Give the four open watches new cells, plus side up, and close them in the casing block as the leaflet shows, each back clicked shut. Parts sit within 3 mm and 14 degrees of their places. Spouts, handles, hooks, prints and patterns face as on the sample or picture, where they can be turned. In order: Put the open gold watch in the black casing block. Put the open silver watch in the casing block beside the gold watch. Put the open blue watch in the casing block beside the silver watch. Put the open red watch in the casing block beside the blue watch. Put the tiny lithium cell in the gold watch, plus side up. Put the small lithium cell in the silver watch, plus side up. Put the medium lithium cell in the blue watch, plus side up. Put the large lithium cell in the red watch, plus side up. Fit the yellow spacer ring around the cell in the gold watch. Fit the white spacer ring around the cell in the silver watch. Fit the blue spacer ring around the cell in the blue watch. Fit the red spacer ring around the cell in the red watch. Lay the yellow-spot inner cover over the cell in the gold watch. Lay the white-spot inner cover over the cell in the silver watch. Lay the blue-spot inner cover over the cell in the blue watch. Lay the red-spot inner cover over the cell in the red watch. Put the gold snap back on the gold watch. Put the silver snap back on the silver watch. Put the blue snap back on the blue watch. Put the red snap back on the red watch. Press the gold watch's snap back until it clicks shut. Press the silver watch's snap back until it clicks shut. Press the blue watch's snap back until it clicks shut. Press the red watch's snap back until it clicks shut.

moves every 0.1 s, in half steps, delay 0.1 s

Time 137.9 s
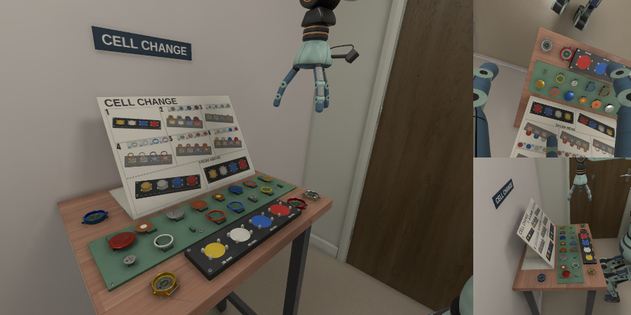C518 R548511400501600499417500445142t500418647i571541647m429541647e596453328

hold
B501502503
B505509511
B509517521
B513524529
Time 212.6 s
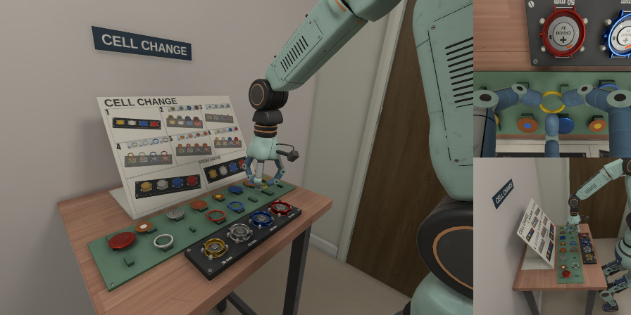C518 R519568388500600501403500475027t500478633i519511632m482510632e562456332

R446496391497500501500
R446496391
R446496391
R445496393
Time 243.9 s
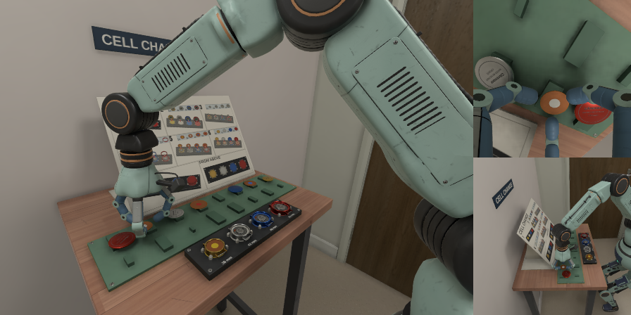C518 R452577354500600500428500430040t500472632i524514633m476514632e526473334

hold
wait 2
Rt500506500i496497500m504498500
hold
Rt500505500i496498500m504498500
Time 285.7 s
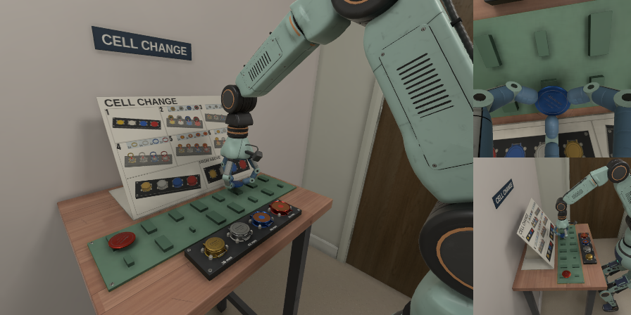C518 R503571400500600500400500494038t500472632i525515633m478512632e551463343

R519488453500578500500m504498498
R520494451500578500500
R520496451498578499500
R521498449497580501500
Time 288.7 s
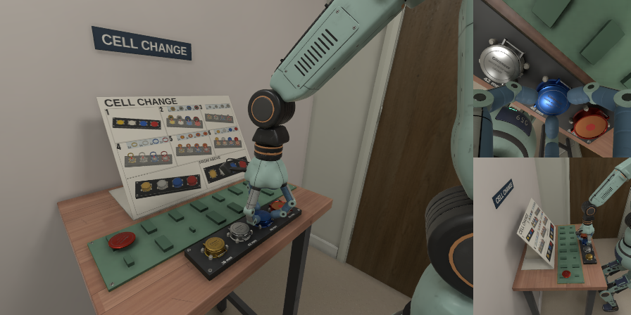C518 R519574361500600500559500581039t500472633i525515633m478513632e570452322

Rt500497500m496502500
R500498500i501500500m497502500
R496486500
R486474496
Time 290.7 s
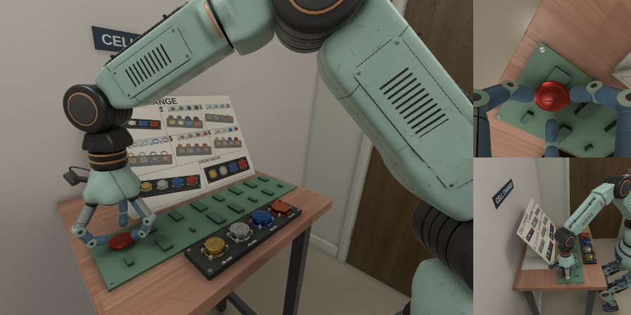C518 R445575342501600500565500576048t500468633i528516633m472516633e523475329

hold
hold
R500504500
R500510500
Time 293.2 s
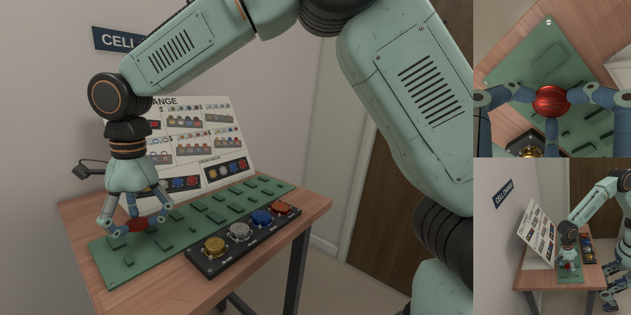C518 R455569345499600500536500593042t500469633i525514632m475514632e533468330

R599494537501420498500
R597494536501422498500
R597496536501422498500
R599496537501420498500
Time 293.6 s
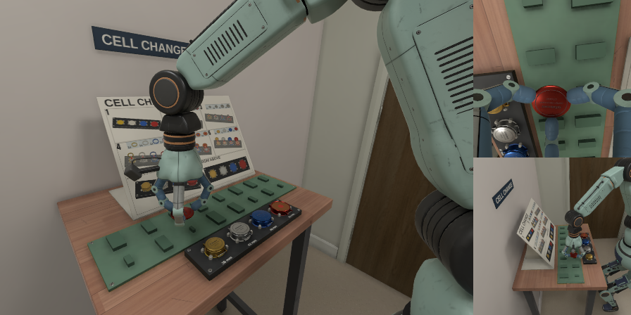C518 R476567353499600500479500598042t500469633i525514632m475514632e548460330

R599496537501420498500
R596496538501422498500
R596494538502422497500i497498499m503497498
R598494539504420498500
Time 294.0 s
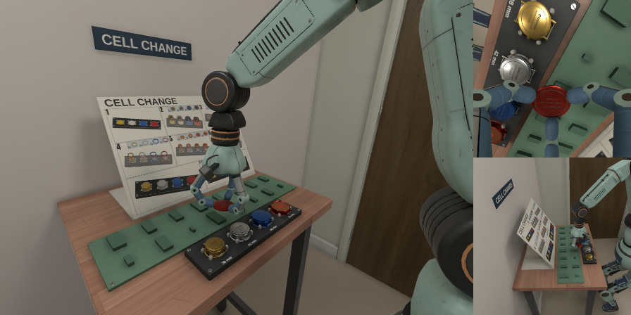C518 R498566361499600499428500569042t500469633i525514632m475514632e562455327

R596496538501422498500
R599498537501420498500
R593508536502424497500
R579518531502430497500
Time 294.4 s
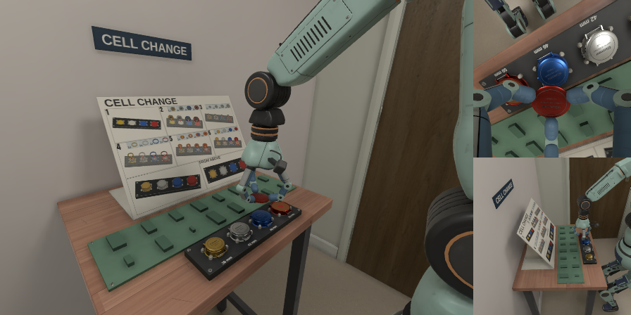C518 R519566369499600500401499517042t500469633i524514632m475513632e571452320

R551530521501446498500
R528534512501462498500
R510522506501480498500
hold
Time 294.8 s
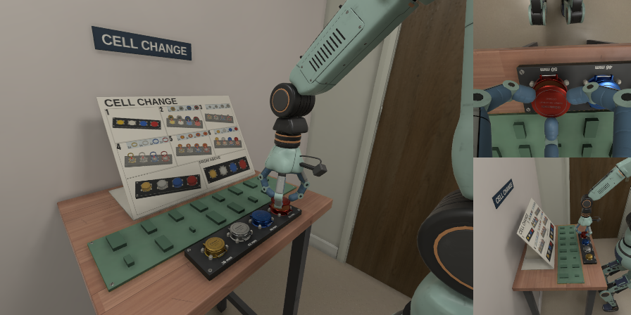C518 R531571374499600500403499476042t500469633i524514632m475513632e571452320

R500500500501500498500t500503498i498497499
hold
hold
R498504499
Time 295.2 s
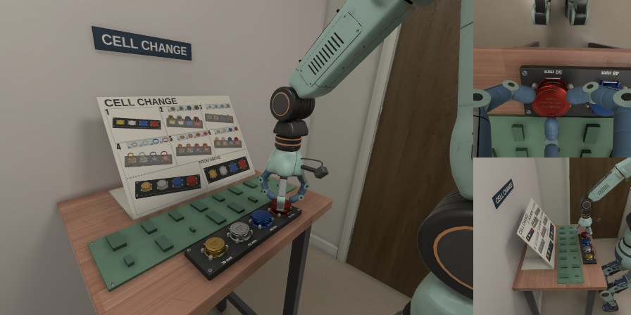C518 R532572374500600500404500473042t500469633i525513633m475513632e570452321

R497506498
R497508498
R498506499
hold
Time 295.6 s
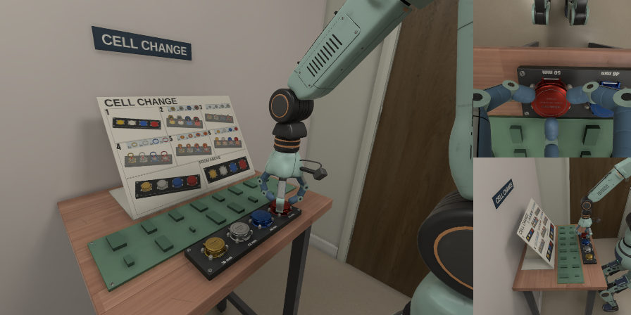C518 R531573374500600500404500473042t500469633i525513633m475513632e570453321

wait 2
Rt500502499i499499499m501499499
R500500500t500501500i499500500m501500500
R500494500t500499502i501501500m499501500
R500484500
R500482500t500499501
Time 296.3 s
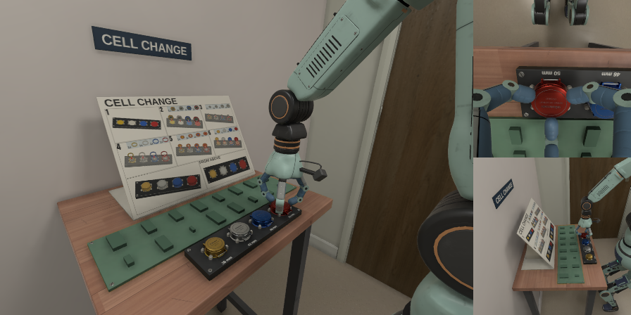C518 R531573374500600500404500473042t500469633i524514633m475513632e570452321

Rt500501498i503502500m498501500
Rt500501498m498502500
Rt500500499
hold
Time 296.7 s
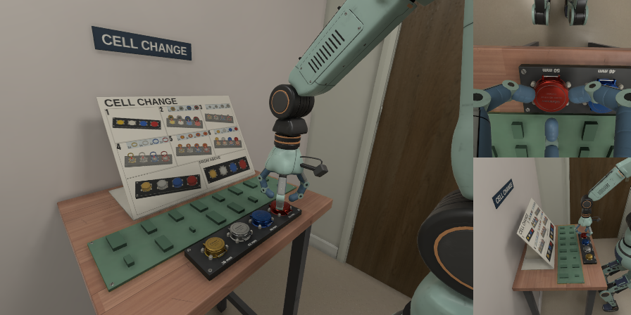C518 R531571374500600500404500473046t500469633i527515633m473515632e571452320

R497496498t500504500i495498500m504498500
R491488492t500504500i496498500
R482486480i496498500m504498500
R466488466t500506500i496497500m504498500
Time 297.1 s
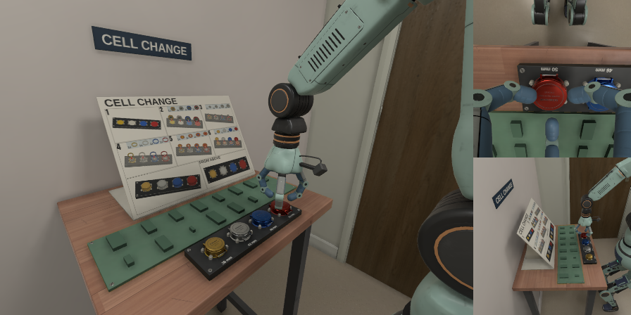C518 R530570373500600500404500473041t500471633i525514633m475514632e571452319

R450492452i496497500m504498500
R434494438i496497500m504498500
R426496429t500503500i495498500m504498500
R422496424t500503500i495498500m504498500
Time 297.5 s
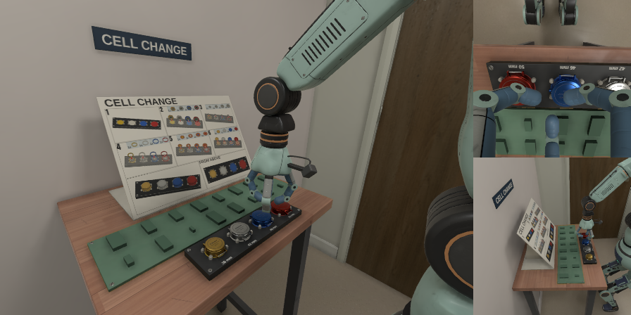C518 R520568363501600501404501473031t500477633i521511633m480512632e573452319

R420496423t500503500i495498500m504498500
R422496424496500502500t500503500i496497500m504497500
R429502431t500504500i496497500m504497500
R441508442t500504500i496497500m504497500
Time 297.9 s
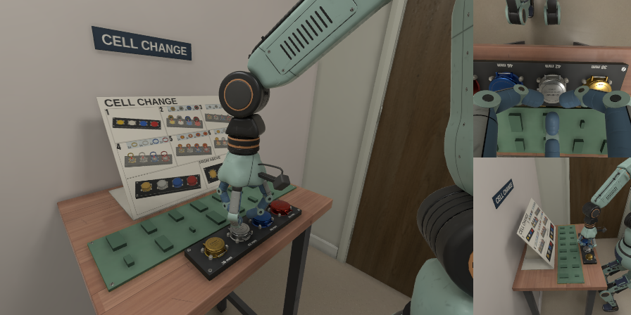C518 R503567347501600501404501473021t500480633i515509633m484510632e569453322

R457516458t500504500i495498500m504498500
R473522475t500505500i495498500m504498500
R487520487t500505500i495497500m504498500
R496512495t500505500i495497500m504498500
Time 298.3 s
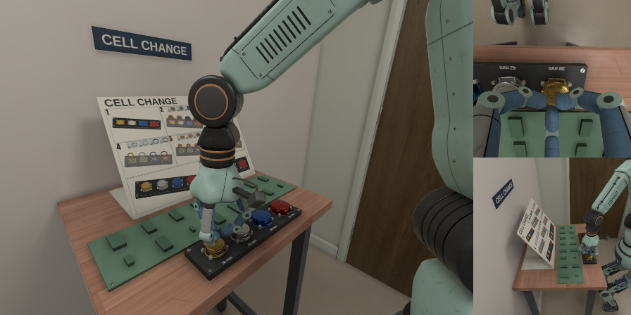C518 R493570337500600500404500473010t500486633i510506633m489507633e561454324

Rt500505500i495497500m504498500
Rt500505500m504497500
Rt500505500m505497500
R500502500t500502498i496498497m503499498
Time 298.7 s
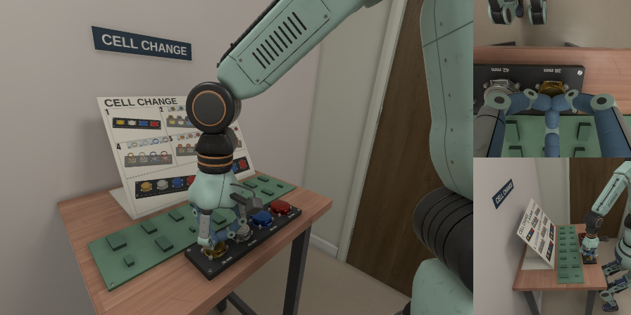C518 R493571336500600500404500473000t500492634i506504634m492504634e560455324

R500510500t500504497i494497496m504498497
R500518500m504498496
R500524500
R500530500t500506496i492495494m507496495
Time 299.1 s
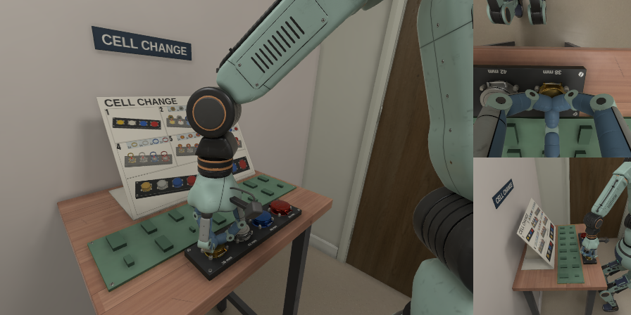C518 R493573336500600500404500473000t500493633i505503633m493504633e559455324

R502538501t500511494i486491489m514492490
R502540501t500515490i480488483m520489484
hold
R501528503
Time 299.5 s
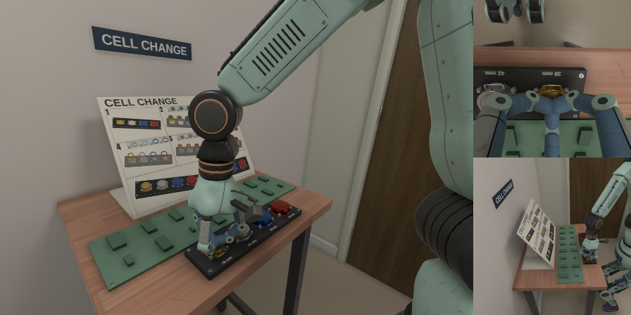C518 R493574336499600500404499473000t500494630i505504630m494504630e558455325

R501510503
R502494501
R502480501
R508472510
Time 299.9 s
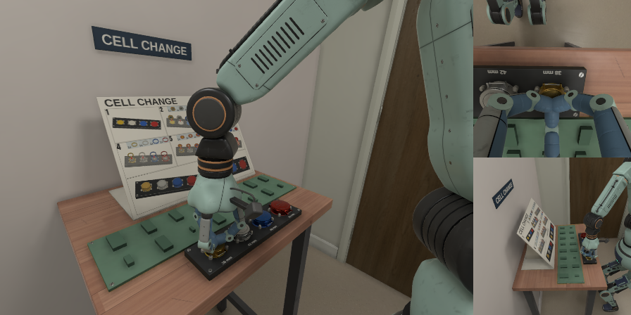C518 R493573336500600499404500473000t500494632i505503632m494503632e559455324

R522474522t500514489i480488482m519490483
R535486535
R549496547
R547506546
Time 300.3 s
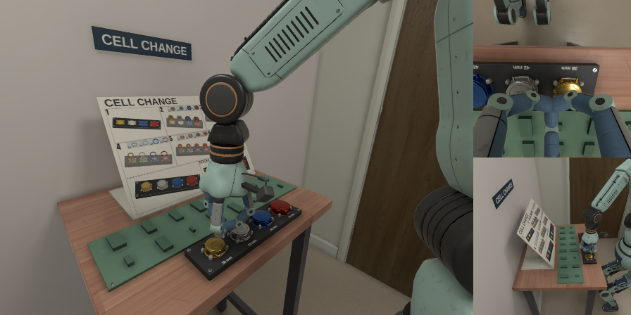C518 R499569342500600499404499473000t500494632i505503633m494503632e565454323

R535514535
R520520521t500511492i484491487m515492488
R507520509t500506495i490495492m510496493
R501522503t500502498i495498496m504499497
